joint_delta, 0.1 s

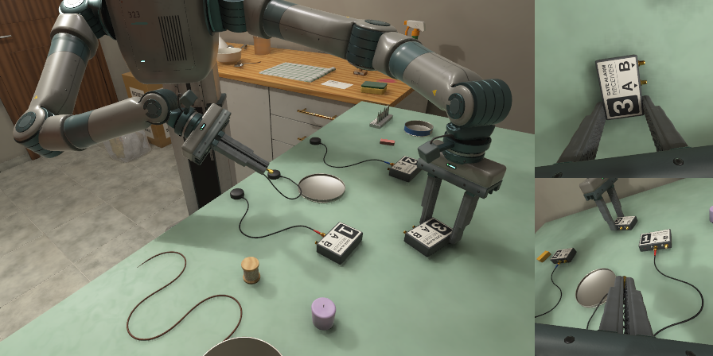R joints 59 2 -76 98 -134 46 48, 541 322 106, 21 84 -49, 76 -46 -46, 3. L joints 73 56 -72 45 -100 86 -67, 652 683 22, 0 0 -100, -82 -57 0, 54. Torso joints 759. Camera 1173 390 486, -84 -7 -54, -5 100 -6

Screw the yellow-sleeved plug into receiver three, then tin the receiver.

R503501499495514494492497 L504500500498500504498486
